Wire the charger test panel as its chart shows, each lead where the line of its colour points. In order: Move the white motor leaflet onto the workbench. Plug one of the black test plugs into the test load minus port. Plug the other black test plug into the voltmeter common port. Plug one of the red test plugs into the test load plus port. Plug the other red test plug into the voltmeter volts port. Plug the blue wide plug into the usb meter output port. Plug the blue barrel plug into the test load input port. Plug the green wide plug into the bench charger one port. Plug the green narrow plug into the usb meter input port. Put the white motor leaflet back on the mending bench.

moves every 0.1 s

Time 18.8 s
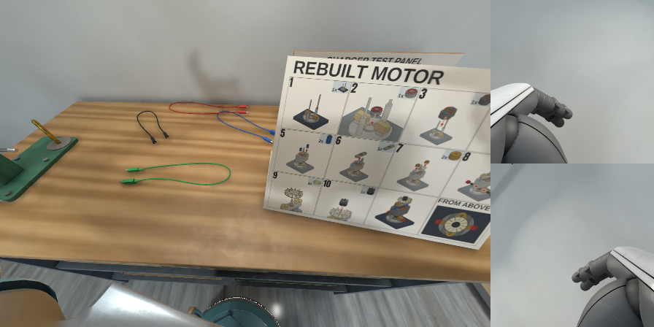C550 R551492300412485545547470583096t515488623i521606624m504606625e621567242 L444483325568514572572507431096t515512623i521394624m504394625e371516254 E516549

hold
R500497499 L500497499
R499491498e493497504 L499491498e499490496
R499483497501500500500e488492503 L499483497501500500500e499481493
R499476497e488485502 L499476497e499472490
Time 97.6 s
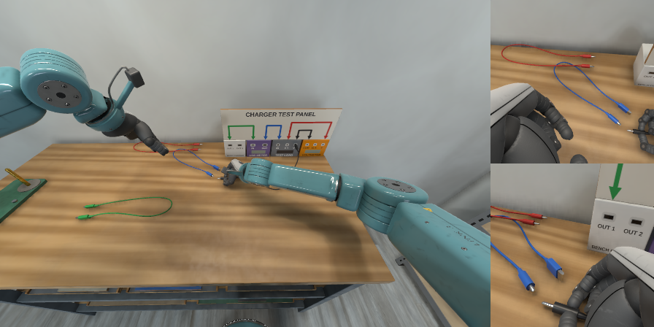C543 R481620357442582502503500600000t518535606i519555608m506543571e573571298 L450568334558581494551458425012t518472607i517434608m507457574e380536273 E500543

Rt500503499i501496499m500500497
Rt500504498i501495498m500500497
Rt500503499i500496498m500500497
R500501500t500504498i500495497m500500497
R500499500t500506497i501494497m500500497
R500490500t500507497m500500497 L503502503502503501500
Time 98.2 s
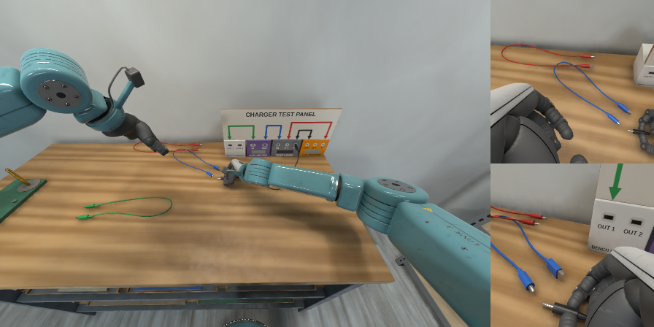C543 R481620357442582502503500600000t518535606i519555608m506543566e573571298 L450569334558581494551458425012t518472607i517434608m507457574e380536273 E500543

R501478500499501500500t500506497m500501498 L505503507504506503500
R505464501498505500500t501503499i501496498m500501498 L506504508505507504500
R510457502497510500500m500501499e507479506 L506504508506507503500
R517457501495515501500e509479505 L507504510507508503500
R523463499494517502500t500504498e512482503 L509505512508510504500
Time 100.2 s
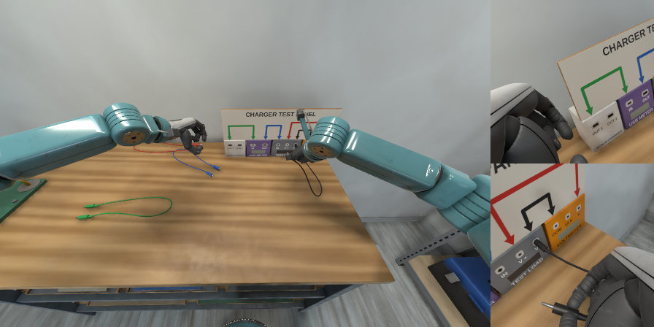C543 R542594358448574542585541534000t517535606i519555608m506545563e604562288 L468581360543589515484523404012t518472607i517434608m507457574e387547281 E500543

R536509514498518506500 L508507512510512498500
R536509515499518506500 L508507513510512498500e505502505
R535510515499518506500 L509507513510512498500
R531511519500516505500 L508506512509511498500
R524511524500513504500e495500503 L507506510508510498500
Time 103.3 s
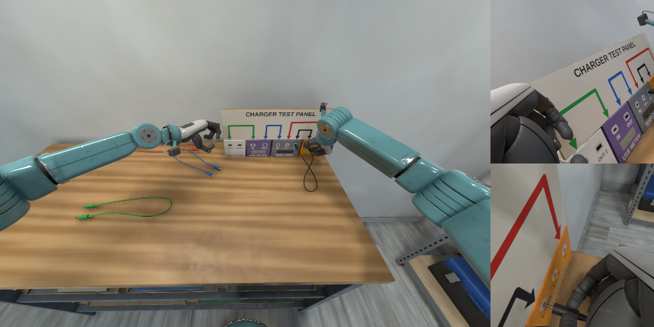C543 R565604384457572555585553498000t518535606i519555608m506545563e596563293 L475587371556580523455552427012t518472607i517434608m507457574e394555286 E500543

R500499501t501508496i501493495m500500502
R500498501499501500500t502513494i503488493
R500498502t502514492i503487491m500500501
R500499503t503517490i504484489m500500499
R501500504t503520488i504482486
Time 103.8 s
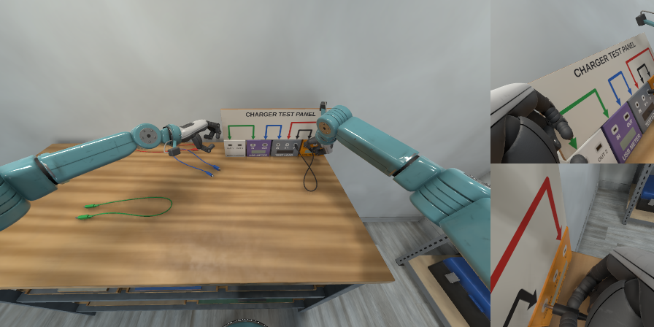C543 R565604384457572554585553496000t517535606i519555608m506545564e595562294 L475587371556580523455552427012t518472607i517434608m507457574e394555286 E500543

R501500504t503522486i505479484
R500499504t504525483i506477481
Rt504527481i506475479
Rt505528479i507474477
hold
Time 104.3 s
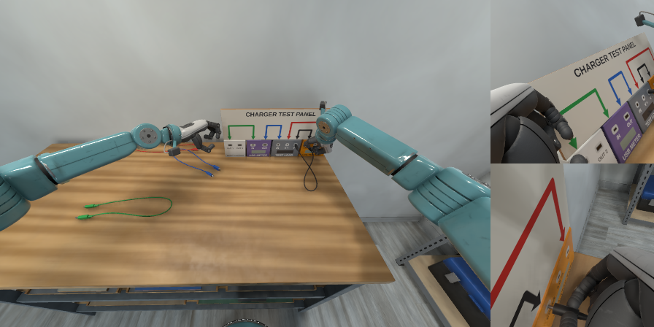C543 R565604385457572554585553496000t517536607i519555609m506545563e595562294 L475587371556580523455552427012t518472607i517434608m507457574e394555286 E500543

Rm500501499
R500500503500501500500
R500500504
R500499505499501500500
R499499506
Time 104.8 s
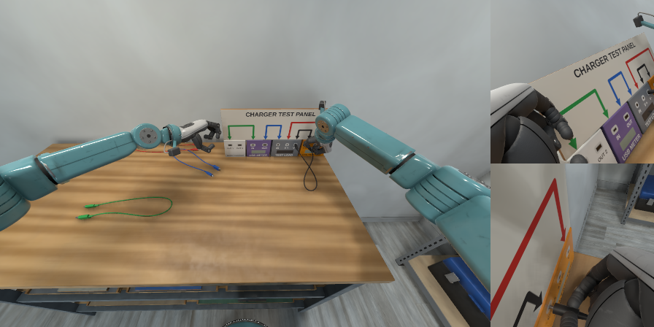C543 R565604385458573554585553495000t517536606i518556609m506546562e593562295 L475587371556580523455552427012t518472607i517434608m507457574e394555287 E500543

R499499507
R500499507
R500499507
R499500508
hold
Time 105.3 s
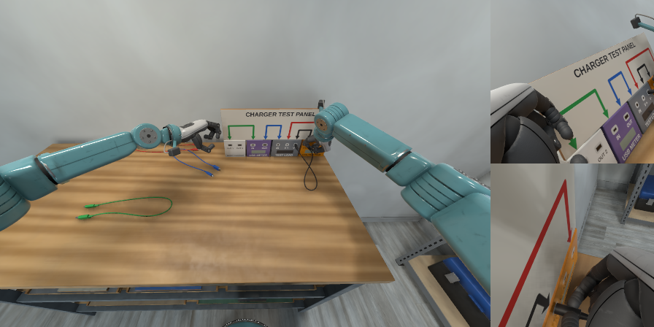C543 R565604387458573554585553494000t516537606i518556609m506546562e592561296 L475587371556580523455552427012t518472607i517434608m507457574e394555287 E500543

R500499505
hold
Rt506526480i507473475
R500499504
R500499502
R500500501
R500500499
R501500498
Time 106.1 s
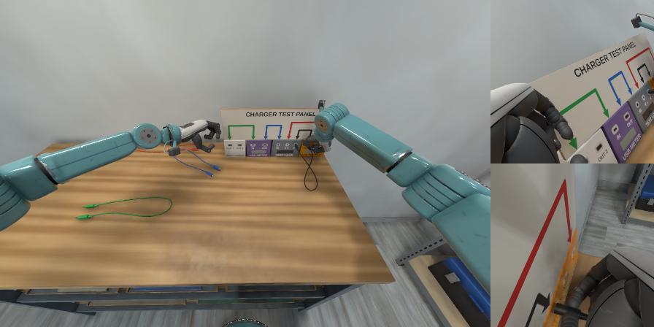C543 R565604387458573554585553495000t517536606i519556609m506546562e592562296 L475587371556580523455552427012t518472607i517434608m507457574e394555286 E500543

Rt505525482i507474476
Rt504522485i506477480m500500499
Rt503518488i505480483
Rt504521486i506478482
Rt503518489i505482486 L499500500
R500500500t501507497i502493496 L491501500498497500500
Rt500499500i500501500 L483502501496494500500
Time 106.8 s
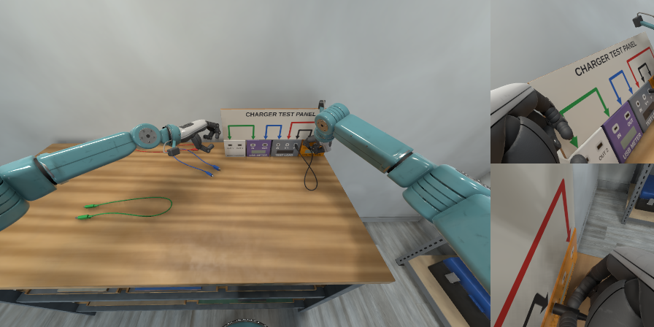C543 R565604386458573554585553495000t518535607i519555609m506545562e592562295 L474587371555580522457551426012t518472607i517434608m507457574e394555286 E500543

R500500501t500499500i500502500 L477502502495492500500
R501499501t500498500i499502500 L474504502494491500500
R504493497t500498500i499502500e506494498 L470505503493490500500e489484492
R508485493t500495500i499506499m500499502 L467504503493489499500e489484492
R510478488500497498500t500497500m500499506 L465504503492489499500
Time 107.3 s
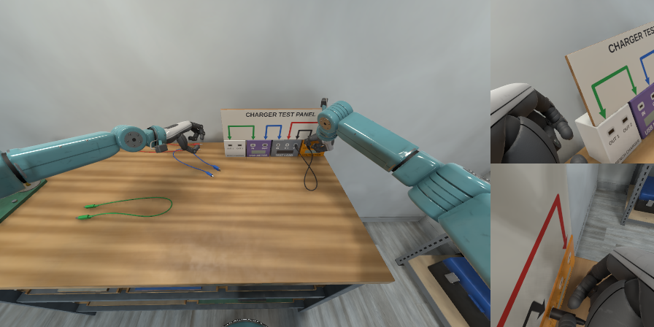C543 R567601385458573554585553495005t517532607i518559609m506545562e595560295 L459589372552582523471542414012t518472607i517434608m507457574e388548282 E500543

R508477485499493496500t500500499i500503499m500500507 L464506503491488499500
R502481485499488494500t500502500m500500506 L464505503492488499500
R495489487499484492500m500500506 L464504503492489498500
R492492489500482491500t500501500m500499505 L463505503492489498500
R492493489501482491500m500500502 L463505504492488498500e494495493
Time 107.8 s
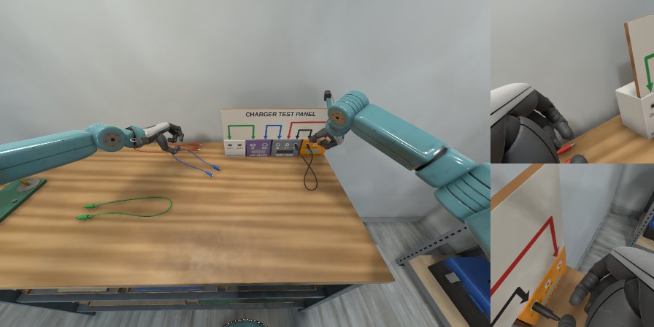C543 R567592378456578544590542515006t518532607i518562608m506544572e602557291 L440592374550584521491529405012t518472607i517434608m507457574e383545277 E500543

R492493489501483491500m500500502 L463505503492488498500e494495492
R492493489501483491500 L464505503492489497500e495497493
R491493489502483491500 L463507503492489496500
R492494489503482492500 L463505504492489496500
R492493489503482492500e511494493 L463505503493489496500
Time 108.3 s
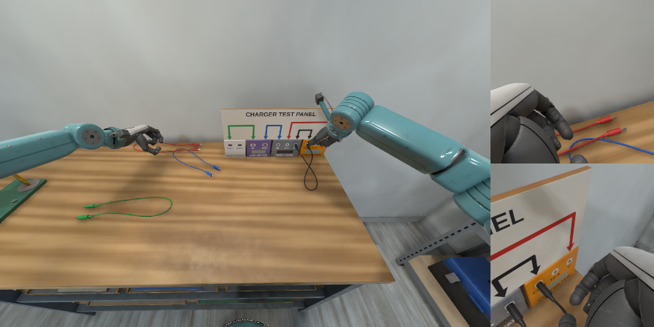C543 R563589371457584533586526544006t518532606i518562608m507544574e607555288 L420595375552584519513514402012t518472607i517434608m507457574e381544274 E500543

R492494489503483492500e510493493 L464505502493489496500
R491494491504483492500 L469504502494490497500
R492495492505483493500 L475503503495492497500
R492496492505482493500 L480504502496494498500
R492497492505482493500 L482504502497495498500
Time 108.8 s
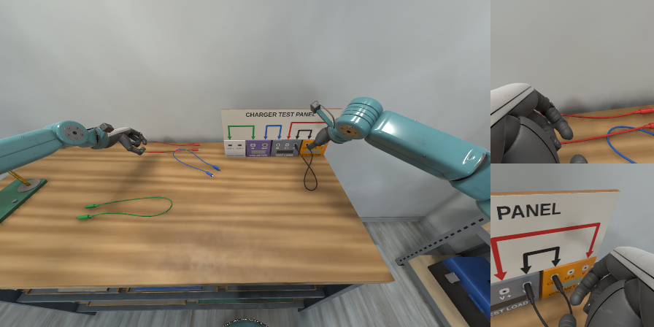C543 R559587367460587527572511569006t518532606i518562608m506544574e612553285 L406597376554582519529503404012t518472607i517434608m507457574e380545273 E500543

R492497493506482494500 L489501501
R492497494506483494500 L496500500
R492497495507483495500
R492498496507483495500
R492499497507482495500
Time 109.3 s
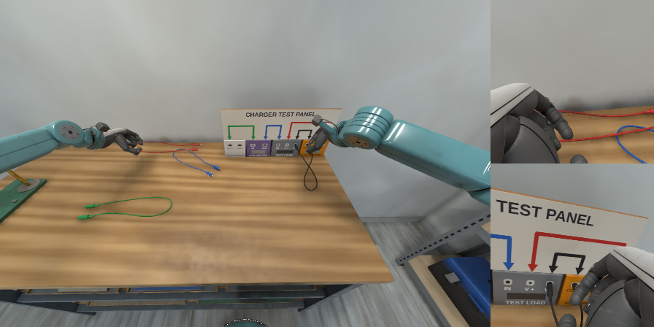C543 R554585363462589525543493590006t518532606i518562608m507544574e616554280 L402597377554582519532501405012t518472607i517434608m507457574e380546273 E500543

R492500498508482496500
R492500498508483497500e507499492
R493500499508483497500e507497493
R492500500508482497500
R493501501508482498500
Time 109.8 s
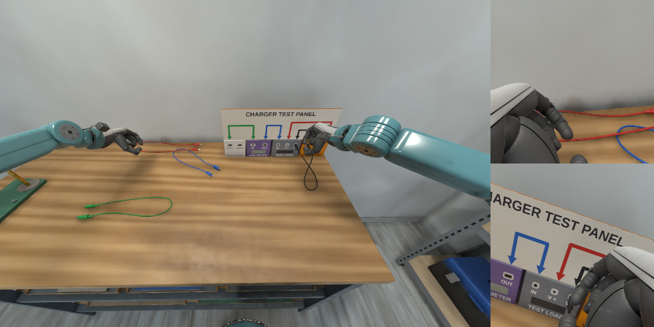C543 R550585362460588525511477597006t518532606i518562608m507544574e620553276 L402597376554582519532501405012t518472607i517434608m507457574e380546273 E500543

R493502501508483499500
R493502501509483499500
R492502502509482499500
R492503502508482500500
R493502502508482500500
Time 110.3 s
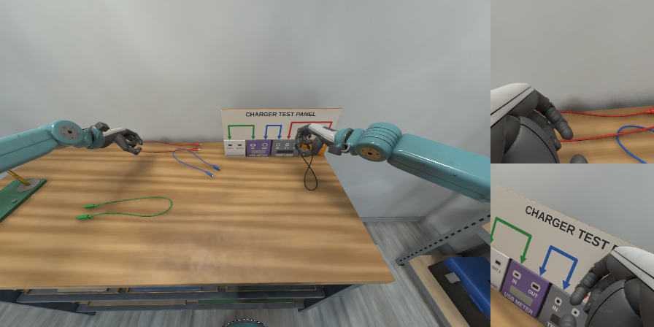C543 R545586363454585524480463591006t518532606i518562608m507544574e621553275 L402597376554582519532501405012t518472607i517434608m507457574e380546273 E500543

R493502501509483501500
R494502502508484501500
R495502503507486501500
R495501502506488501500
R496502500505490501500
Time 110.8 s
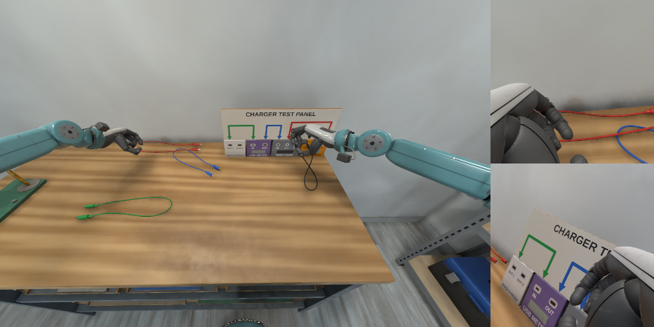C543 R542587364446581522458451576006t518532606i518562608m506544574e619555276 L402597376554582519532501405012t518472607i517434608m507457574e380546273 E500543

R497500500503494501500
R499500500
R500500500501499500500
hold
hold
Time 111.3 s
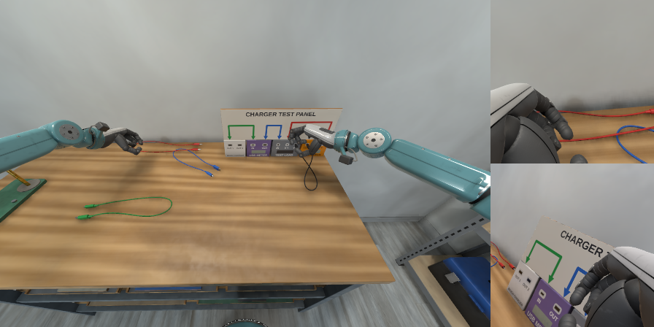C543 R541587364444580522454448572006t518532606i518562608m507544574e618559276 L402597376554582519532501405012t518472607i517434608m507457574e380546273 E500543

hold
B499502493
B498509477
B496516460
B495520450
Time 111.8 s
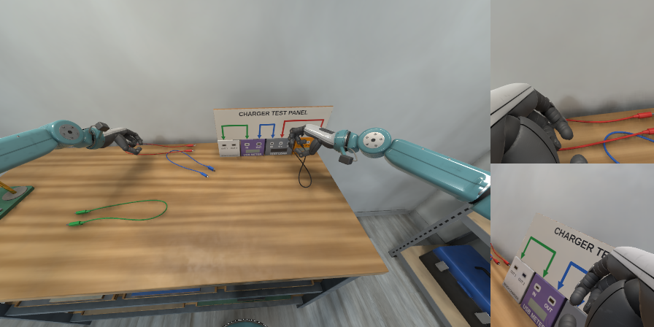C543 R541587364444580522454448572006t518532606i518562608m506544574e618559276 L402597376554582519532501405012t518472607i517434608m507457574e380546273 E500543

R499500499 B495521449
B496518457
B498511473
hold
hold
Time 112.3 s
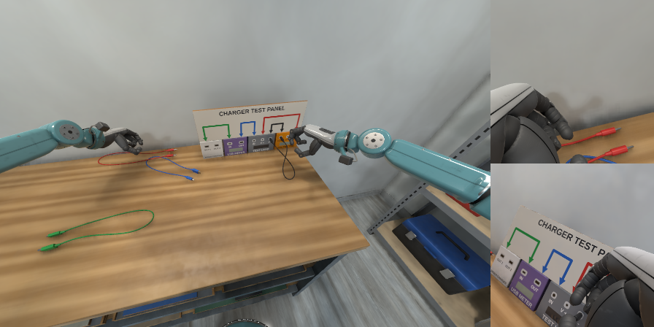C543 R541587364444580522454448572006t518532606i518562608m506544574e619559277 L402597376554582519532501405012t518472607i517434608m507457574e380546273 E500543

hold
L500500500
hold
hold
L506507505500501500500t500498500i500502500
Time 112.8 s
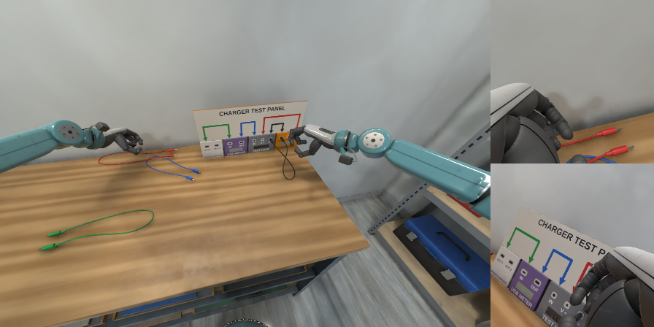C543 R541587364444580522454448572006t518532606i518562608m506544574e618559276 L402597377554582519532501405012t518472607i517434608m507457574e380546273 E500543

L513515511500502500500t500497499i500502499
L519524517499503500500t500492497i501507497m500500498
L523527521500504500500t500499499i500502499m500500501
L524529521500504500500t500495498i501506498m500500499
L521528519500503500500t500503502i500498502m500500501
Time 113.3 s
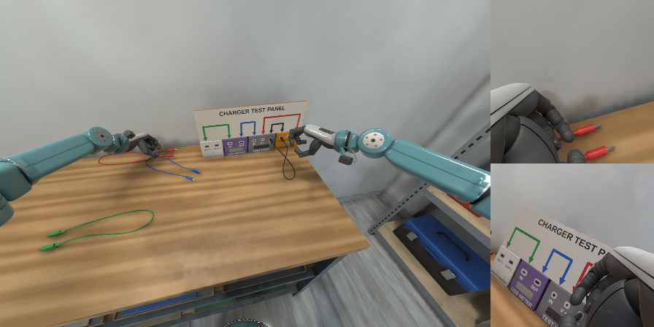C543 R541587364444580522454448572006t518532606i518562608m506544574e618559276 L413610386556582515526500403003t518466605i518440606m507457573e391554284 E500543

L516525513500502500500
L511521507i499496502
L506517503
L503513502500500501500
L501507501
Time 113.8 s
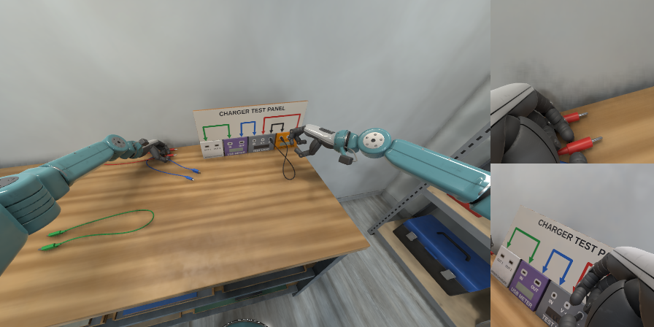C543 R541587364444580522454448572006t518532606i518562608m507544574e618559277 L417619389556582514524500403008t518470606i518437608m507457574e401562290 E500543

L501504500
hold
hold
hold
Lt499500501
L501503502
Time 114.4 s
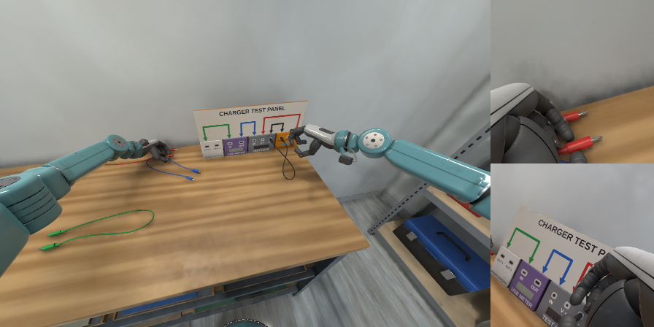C543 R541587364444580522454448572006t518532606i518562608m506544574e618559277 L417619389555582514524500403008t518469606i518437608m507457574e401562290 E500543

L501503503t498500501
hold
hold
hold
Li500501500
